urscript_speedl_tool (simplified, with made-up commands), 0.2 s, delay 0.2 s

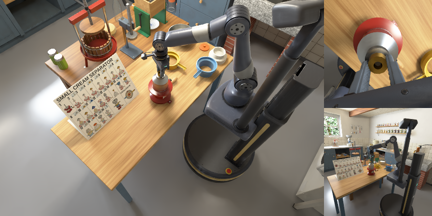R 0 930 783, 0 100 0, -45 0 89, 31. Base. Camera 1155, 1 86 51, 100 -1 0

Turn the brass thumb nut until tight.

speedl(in_tool([0.000, -0.001, -0.003, 0.02, 0.00, 0.12]), a=5)
rq_move(208)
set_base([0.000, 0.000, 0.00])
